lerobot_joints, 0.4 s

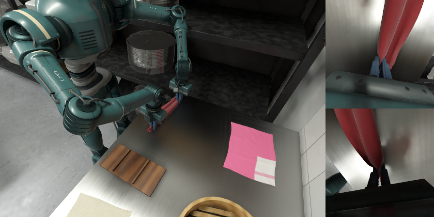R joints 71 24 -103 98 -110 73 -1, 394 -59 873, -1 0 -100, 98 -18 -1, 8. L joints 82 37 -115 96 79 -62 144, 434 175 873, -1 1 -100, -98 18 2, 6. Torso joints 499. Base. Camera 646 -554 1522, -28 67 -69, 91 41 3
{"right_j1.pos": 71.1, "right_j2.pos": 23.6, "right_j3.pos": -102.7, "right_j4.pos": 97.7, "right_j5.pos": -110.2, "right_j6.pos": 73.0, "right_j7.pos": -0.7, "right_grip.pos": 7, "left_j1.pos": 81.8, "left_j2.pos": 36.6, "left_j3.pos": -115.1, "left_j4.pos": 96.3, "left_j5.pos": 79.5, "left_j6.pos": -62.1, "left_j7.pos": 143.5, "left_grip.pos": 5, "t1.pos": 498.9, "forward.pos": 0.0, "left.pos": 0.0, "turn_left.pos": 0.0}

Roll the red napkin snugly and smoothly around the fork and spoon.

{"right_j1.pos": 71.7, "right_j2.pos": 23.8, "right_j3.pos": -102.6, "right_j4.pos": 98.5, "right_j5.pos": -110.1, "right_j6.pos": 73.7, "right_j7.pos": -0.2, "right_grip.pos": 0, "left_j1.pos": 82.5, "left_j2.pos": 36.9, "left_j3.pos": -115.0, "left_j4.pos": 97.4, "left_j5.pos": 79.0, "left_j6.pos": -62.7, "left_j7.pos": 144.3, "left_grip.pos": 0, "t1.pos": 498.7, "forward.pos": -0.1, "left.pos": -0.2, "turn_left.pos": 0.0}
